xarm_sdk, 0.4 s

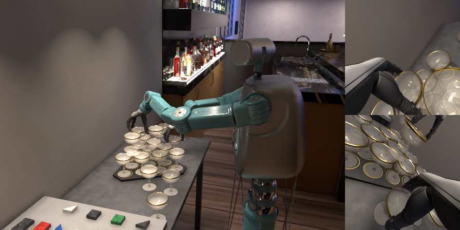R 527 -196 97, 0 0 -100, 87 50 0, 80, tips 16 0 125, 21 94 126, 4 95 126. L 675 0 214, 0 0 -100, -96 27 0, 96, tips 15 9 124, 21 -103 125, 4 -103 125. Base. Camera 81 1377 783, 27 -91 -31, -96 -28 1
right.set_servo_cartesian([526.6, -196.4, 97.0, 180.0, 0.0, 119.8])
right.set_gripper_position(709)
right.move_thumb(15.5, -0.5, 125.2)
right.move_index(20.9, 93.9, 125.9)
right.move_middle(3.7, 95.4, 125.6)
left.set_servo_cartesian([674.6, 0.3, 213.7, 179.9, 0.1, -105.7])
left.set_gripper_position(850)
left.move_thumb(15.3, 8.6, 124.2)
left.move_index(21.2, -102.9, 125.2)
left.move_middle(3.7, -102.7, 125.4)
base.move(0.0, 0.0, 0.0)

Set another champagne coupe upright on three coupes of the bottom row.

right.set_servo_cartesian([523.4, -190.7, 142.7, 179.9, 0.0, 120.5])
right.set_gripper_position(580)
right.move_thumb(15.5, 11.0, 126.3)
right.move_index(20.3, 85.3, 126.8)
right.move_middle(3.9, 90.4, 125.6)
left.set_servo_cartesian([671.5, 5.6, 252.7, 179.9, 0.1, -105.8])
left.set_gripper_position(847)
left.move_thumb(15.4, 8.8, 124.0)
left.move_index(21.1, -102.3, 125.3)
left.move_middle(3.8, -103.0, 125.4)
base.move(0.2, 0.0, 0.0)
